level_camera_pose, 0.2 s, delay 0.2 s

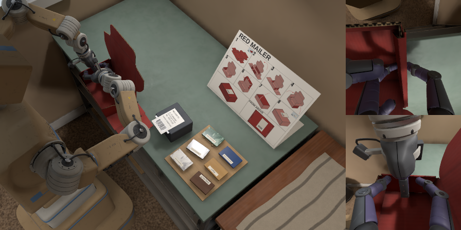R -359 1130 961, -50 47 72, 82 0 57, 56, tips 0 -36 146, 0 36 147. L -365 1193 992, 13 99 8, -55 1 83, 13, tips 0 11 143, 0 -18 145. Base. Camera 1985, 0 84 53, 100 0 0
R410782490450547572582500557056t500500500i500500500 L409798498513599508445501583013t500500500i500500500 B500500500

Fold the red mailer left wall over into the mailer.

L409800498513599508445501583000t500476486i500539477
